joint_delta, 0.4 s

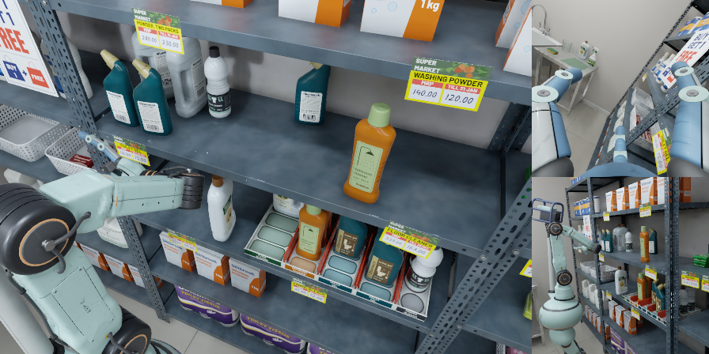R joints 8 -13 136 -101 -105 141, 222 211 476, -18 98 0, 98 18 0, 139, tips 0 -67 147, 72 42 146, -72 41 146. Torso joints 313. Base. Camera -194 -434 1071, 66 30 -69, 41 -91 0

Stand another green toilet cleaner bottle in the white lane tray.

R499501499500501500501t500500500i499500500m501500500 B516438499
